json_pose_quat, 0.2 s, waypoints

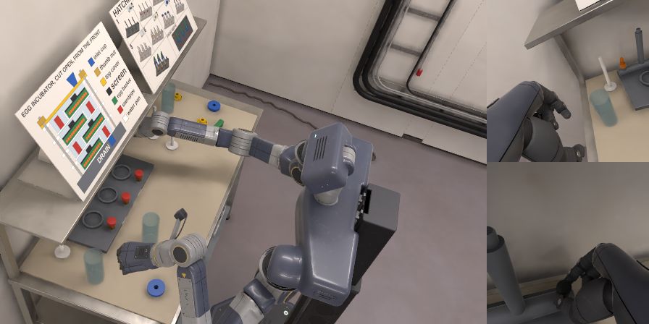R 767 -222 929, 30 40 -87, 83 -56 3, 4, tips 19 35 124, 15 63 125, 7 45 63, -10 42 56, -22 41 52. L 461 272 1116, 18 -15 -97, -96 -25 -14, 25, tips 15 -19 125, 15 -75 125, 6 -43 74, -10 -40 66, -21 -39 59. Base. Camera 183 898 2344, 6 -66 -75, -94 -28 17
{"right": {"position": [0.767, -0.222, 0.929], "rotation": [0.106, -0.852, -0.455, -0.236], "gripper": 0.004, "thumb": [0.019, 0.035, 0.124], "index": [0.015, 0.063, 0.125], "middle": [0.007, 0.045, 0.063], "ring": [-0.010, 0.042, 0.056], "little": [-0.022, 0.041, 0.052]}, "left": {"position": [0.461, 0.272, 1.116], "rotation": [0.006, 0.781, -0.613, 0.118], "gripper": 0.025, "thumb": [0.015, -0.019, 0.125], "index": [0.015, -0.075, 0.125], "middle": [0.006, -0.043, 0.074], "ring": [-0.010, -0.040, 0.066], "little": [-0.021, -0.039, 0.059]}, "base": [0.000, 0.000, 0.000]}

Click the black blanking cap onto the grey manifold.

{"right": {"position": [0.768, -0.223, 0.921], "rotation": [0.111, -0.861, -0.442, -0.227], "gripper": 0.000, "thumb": [0.021, 0.073, 0.103], "index": [0.023, 0.026, 0.105], "middle": [0.007, 0.044, 0.063], "ring": [-0.010, 0.043, 0.056], "little": [-0.021, 0.041, 0.052]}, "left": {"position": [0.463, 0.271, 1.116], "rotation": [0.006, 0.781, -0.613, 0.117], "thumb": [0.015, -0.019, 0.124], "middle": [0.006, -0.043, 0.073]}, "base": [0.000, 0.000, 0.001]}
